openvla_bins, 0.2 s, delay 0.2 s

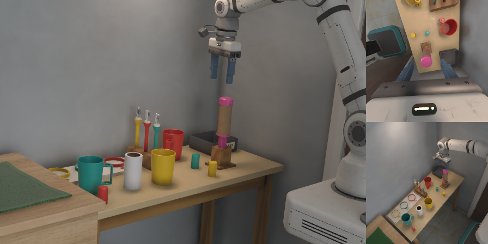R 124 -144 1971, -9 96 25, -58 -25 78, 70. Base. Camera 645, 7 -97 -25

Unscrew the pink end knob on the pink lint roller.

144 129 131 128 134 130 162 135 127 133
